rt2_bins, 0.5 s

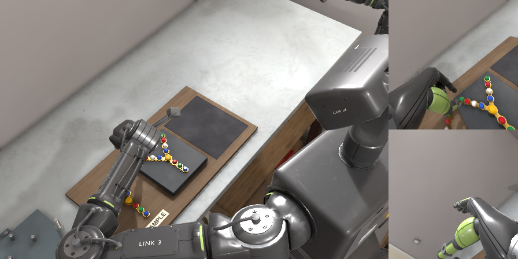R 368 -255 489, 30 95 6, 95 -30 7, 96, tips 15 -12 123, 21 106 124, 4 106 125, -13 107 122, -28 104 102. L 511 170 92, 3 -15 -99, -100 0 -3, 8, tips 15 -30 125, 15 -62 128, 7 -43 70, -10 -40 61, -21 -39 55. Camera -157 536 1093, 48 -41 -78, -65 -76 0

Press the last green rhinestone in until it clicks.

0 128 128 128 128 128 128 0 128 128 128 128 128 128 128 128 128 128 128 128 128 128 128 101 132 179 61 124 160 160 128 132 128 128 125 127 128 128 129 128 128 130 128 128 129
